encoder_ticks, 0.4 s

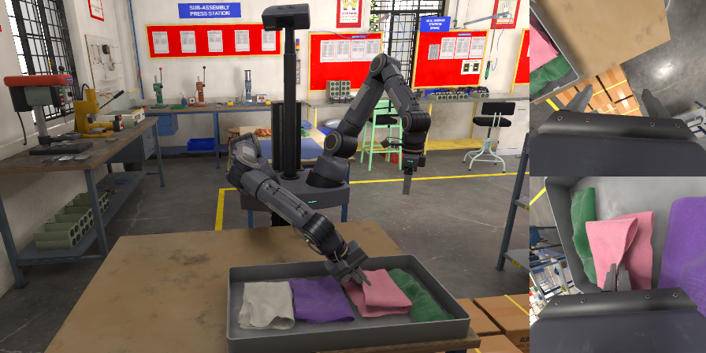R joints 2 89 43 47 -34 48 20, 633 117 56, 4 62 -78, 4 -78 -62, 3. L joints 26 11 13 108 -26 62 -121, 377 348 248, -5 0 -100, -87 50 5, 90. Torso joints 578. Base. Camera 1446 -225 665, -95 7 -32, 8 100 -3
2073,3057,2541,2580,1658,2593,2276,3,2349,2171,2196,3275,1753,2754,676,90,578,0,0,2048

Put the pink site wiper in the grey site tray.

2099,3080,2550,2578,1664,2578,2239,1,2349,2171,2196,3275,1752,2754,676,90,579,0,0,2048
